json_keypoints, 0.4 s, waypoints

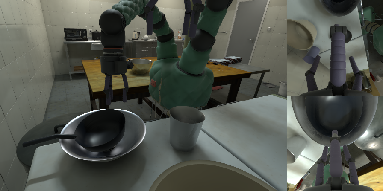R 531 336 149, 5 13 -99, 94 -34 0, 54. L 425 504 366, 0 0 -100, 0 -100 0, 102. Camera 642 819 380, -38 -83 -40, -91 40 3
{"right": {"points": [525.0, 320.2, 268.2, 496.2, 348.7, 149.3, 565.5, 323.2, 149.4]}, "left": {"points": [424.9, 503.8, 485.8, 424.7, 442.6, 365.9, 424.7, 564.6, 365.7]}}

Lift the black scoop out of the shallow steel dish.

{"right": {"points": [527.0, 326.6, 211.9, 496.7, 355.5, 93.5, 566.1, 330.0, 92.6]}, "left": {"points": [424.9, 504.2, 485.5, 424.8, 443.1, 365.6, 424.8, 565.1, 365.5]}}
